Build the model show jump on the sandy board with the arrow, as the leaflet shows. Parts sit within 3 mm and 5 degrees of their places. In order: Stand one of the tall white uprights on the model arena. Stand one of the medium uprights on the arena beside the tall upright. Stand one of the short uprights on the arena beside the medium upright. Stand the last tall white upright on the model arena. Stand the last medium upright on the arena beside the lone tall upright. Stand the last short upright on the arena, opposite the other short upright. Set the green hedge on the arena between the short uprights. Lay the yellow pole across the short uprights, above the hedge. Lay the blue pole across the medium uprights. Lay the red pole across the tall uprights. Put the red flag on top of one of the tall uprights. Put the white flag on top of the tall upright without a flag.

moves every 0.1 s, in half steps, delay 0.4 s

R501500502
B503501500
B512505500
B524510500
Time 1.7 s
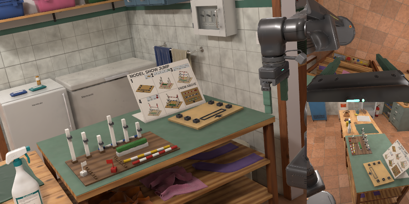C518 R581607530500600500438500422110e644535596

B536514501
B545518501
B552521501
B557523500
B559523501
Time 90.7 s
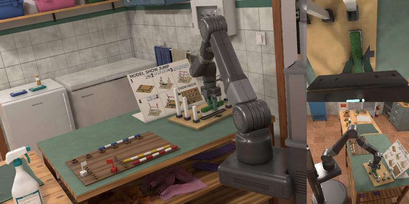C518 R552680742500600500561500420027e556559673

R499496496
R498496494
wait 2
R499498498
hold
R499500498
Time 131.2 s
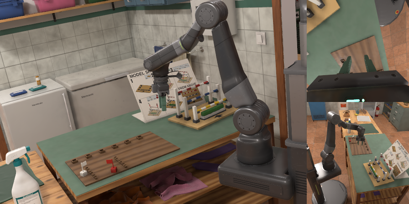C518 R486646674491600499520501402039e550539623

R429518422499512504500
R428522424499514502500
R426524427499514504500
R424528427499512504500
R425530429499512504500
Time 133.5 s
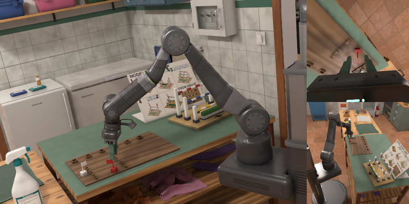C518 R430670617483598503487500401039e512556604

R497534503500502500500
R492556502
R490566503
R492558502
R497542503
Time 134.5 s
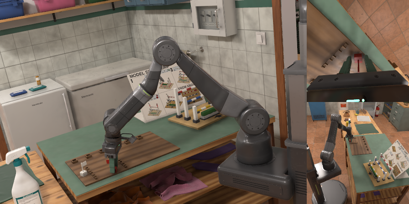C518 R427687618483599503486500401039e502564604

hold
hold
hold
hold
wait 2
R502478499
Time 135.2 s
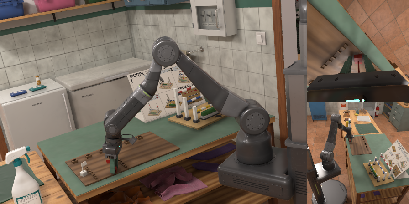C518 R427687618483598502486500401024e502564604

R505458505500502500500
R521444525500510500500
R541442551500518500500
R554442570500526500500
R563446578500532500500
R564450582500534500500
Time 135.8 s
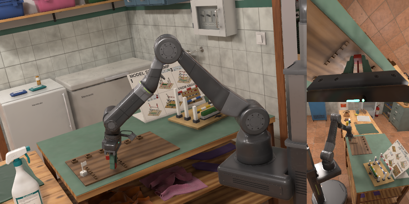C518 R428682619483598503484500401022e504562604

R564450582502532499500
R564450582501532498500
R566452584500532500500
R567456586500534500500
R567460586502534499500
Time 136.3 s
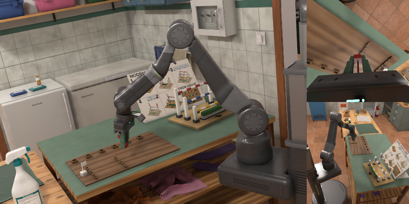C518 R442667639483598507459499409022e518551612

R567464586501534498500
R567468587500534500500
R570472589500534500500
R570476589502536499500
R569480587502536499500
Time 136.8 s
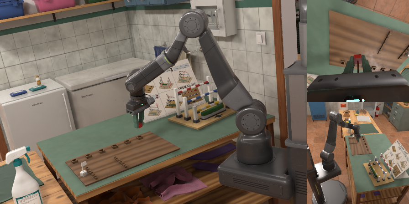C518 R459656662487598512433500426022e532544619

R570484589500536500500
R572488590500536500500
R570492589501536498500
R570496589501536498500
R570498589502536499500
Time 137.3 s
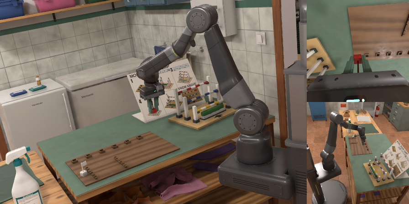C518 R475650684491598515414499449022e541542625

R572496588502536499500
R572494588500534500500
R570492589500534500500
R569492587502536499500
R569490587502536499500
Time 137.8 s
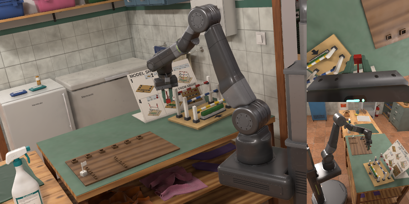C518 R494648709496598517402500480022e544543635

R571488586502536499500
R571484586500536500500
R569482587500536500500
R569482587502536499500
R569480585501534498500
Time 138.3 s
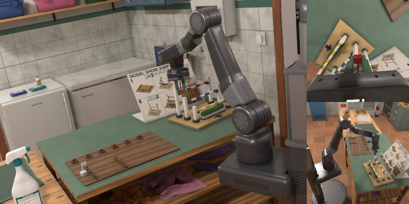C518 R514646736503599517401500517022e546547648

R568478583501534498500
R568476583502534499500
R568476583500536500500
R566476584500536500500
R566482584502534499500
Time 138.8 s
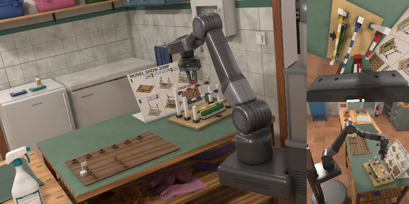C518 R533641760509599515412500548022e549555664

R562488576502530499500
R543506553502522499500
R521522525502512499500
R506518507
hold
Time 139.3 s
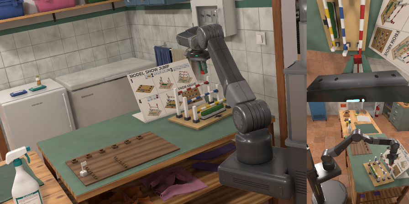C518 R551636783513599511433500574022e553569683

hold
hold
hold
hold
R498496494
hold
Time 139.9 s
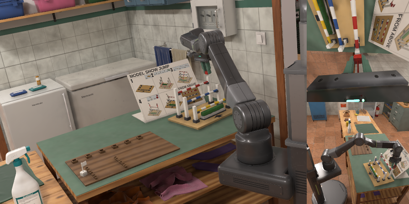C518 R555640789514598511439500579022e554577691

R498498494
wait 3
R501500498500502500500
R501506498
R501510496
R501510496501500502500
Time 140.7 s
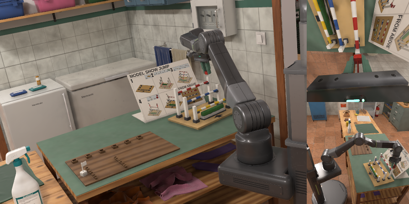C518 R555640789514598511439500579022e554577690

R501508498
R501508498
R501510496
R499510496
R499508498
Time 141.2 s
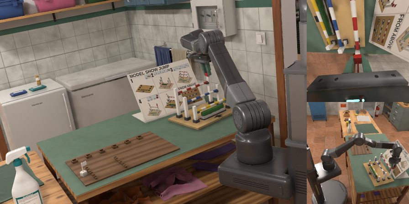C518 R555642789513599510439500579022e554577690

R499508498
R501508498
R501508498
hold
hold
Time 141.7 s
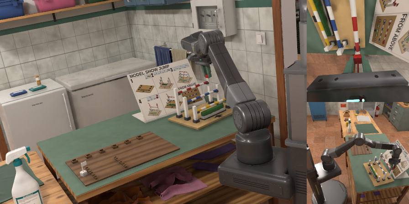C518 R555645789513599510439500579022e554577691

hold
hold
R499500496500500500513
hold
hold
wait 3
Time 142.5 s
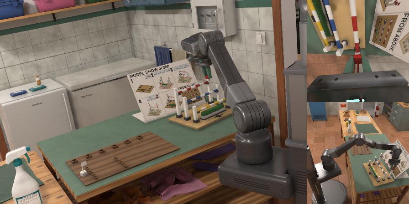C518 R555647789513599511439500579022e554578691

R498478494
R496456493
R491434490
R483426484
R462448460499500502500
R441478435499498502500
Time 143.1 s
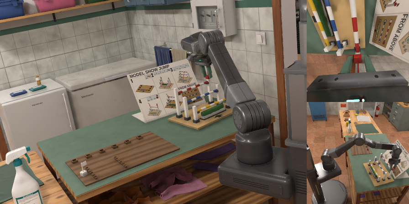C518 R555646789513599510439500579035e554577691

R427500422499498502500
R422510418497498503503
R424514417495496505500
R424514417
R424514417497498505500
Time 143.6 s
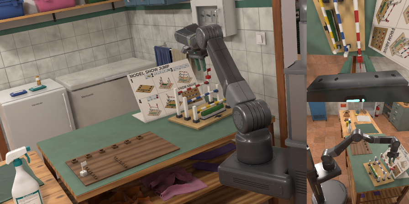C518 R545632779512599510439499579035e552569683

R422514418497498505500
R424512417497496503500
R424512417497496503500
R422510418495496505500
R422510418
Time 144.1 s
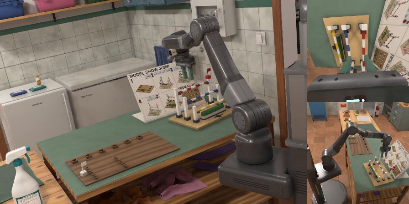C518 R526636759509599508437499578038e546558667

R424508417497498505500
R424508417497498505500
R424506417495496505500
R422508418495496504500
R422506418497498503500
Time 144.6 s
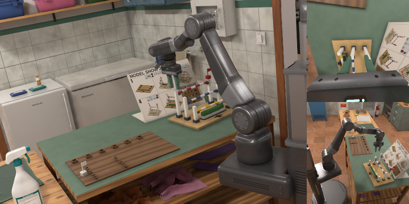C518 R503640735505600505435500576038e541552655

R422506418497498505500
R424504417495496505500
R424504417495496505500
R424506419
R424506419497498503500
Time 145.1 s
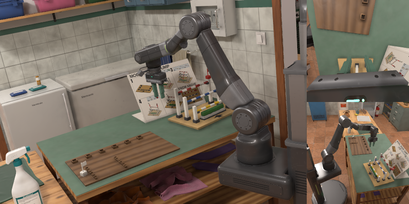C518 R484642715502600502433500574038e535550644

R424508419495496504500
R424510419495496505500
R424512417497496505500
R424512417497498505500
R424514419495498505500
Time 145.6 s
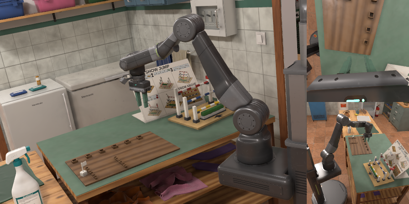C518 R461644690498600498431500572038e528550636

R425516421495496505500
R427520420
R427522420497498503500
R427524420495498505500
R427524422495496505500
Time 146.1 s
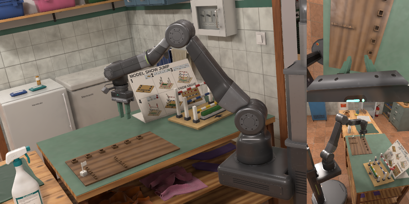C518 R440648668495600495429500570038e519554628

R427526422495496504500
R427528422495498504500
R427528422497498505500
R430528424497496505500
R432532425497496505500
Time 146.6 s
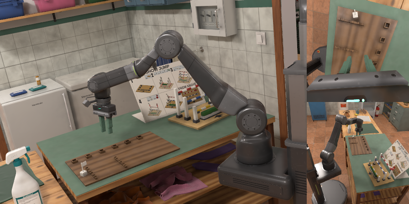C518 R420655646492599492427500568038e507561621

R437538434497498503500
R456538454497500503500
R479534475
R495518489
hold
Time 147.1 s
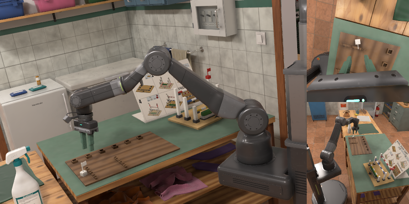C518 R400664625490599488425500566038e493574613

R502498501
hold
hold
hold
R505498503
R505496505
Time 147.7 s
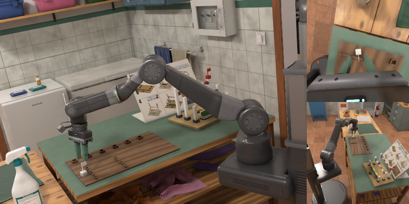C518 R395670620489599487425500566038e488580609

hold
hold
hold
R502516499500498500500
R499536496498496501500
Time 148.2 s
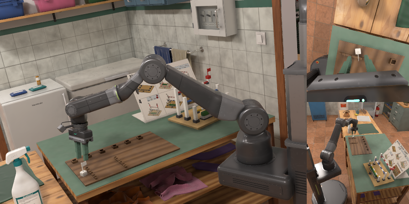C518 R396670621489599487425500566038e488580610

R494558493
R494566493501498502500
R496558493
R498542494
R501522498500500500500
hold
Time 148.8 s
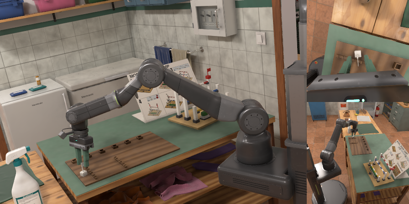C518 R395677620489598486424501565038e485584610

R502496499
R502496499500500500462
hold
hold
hold
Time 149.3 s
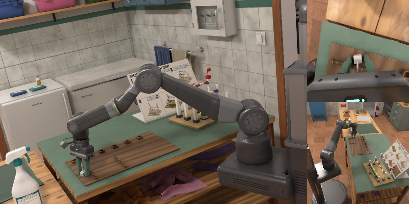C518 R394687619489598487423500564038e482589609

hold
hold
hold
hold
hold
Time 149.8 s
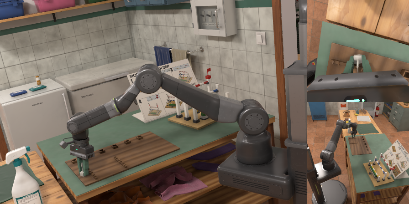C518 R394687619489598487423500564023e482589609

hold
R502480501
R505460505500498500500
R522452521500486500500
R540456539500474500500
R550464553498466501500
R554472556500462500500
R555478558500462500500
R555476558500462500500
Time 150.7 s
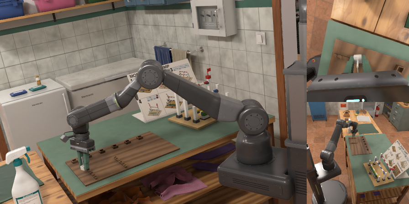C518 R396680622490599486419500559022e485585610

R556476560499462498500
R556476560499462498500
R556478560500462500500
R556478560500460500500
R556476560502460499500
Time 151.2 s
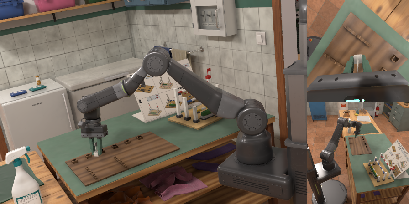C518 R410673637495598483404500527022e492576619

R556476560502462499500
R556478560500462500500
R556478560500462500500
R556478560500462500500
R556476560500460500500
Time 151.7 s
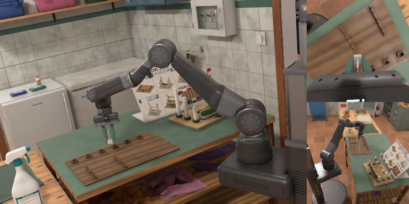C518 R424667653501598483400500491022e499570627

R556476560499460498500
R556478560501462498500
R554478560502462499500
R554476560500462500500
R556476560500462500500
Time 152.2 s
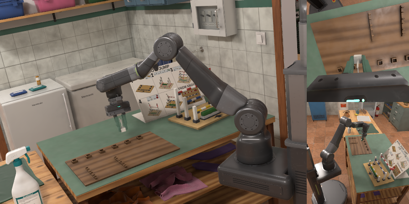C518 R439661670507598484410499456022e505565634

R556478560500460500500
R554478560500460500500
R554478560502462499500
R554478560502462499500
R556478560500462500500
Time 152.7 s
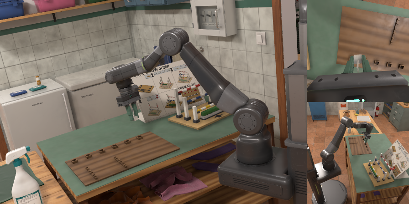C518 R453656686513598488431500427022e512562640

R554476560500462500500
R554476560500460500500
R554478560502460499500
R554478560502462499500
R551478559500462500500
